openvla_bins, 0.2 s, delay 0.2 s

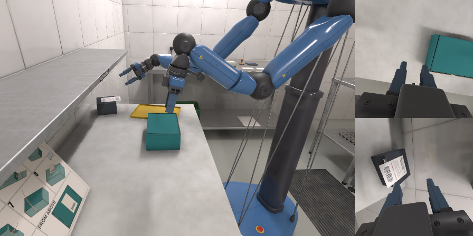R -320 -234 1263, -84 53 -7, -42 -74 -53, 52. L -29 -40 770, -23 88 41, -9 -43 90, 30. Base. Camera 1387, 3 -90 -43

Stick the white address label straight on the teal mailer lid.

127 141 134 128 128 128 141 127 141 134 128 128 128 81 128 128 128
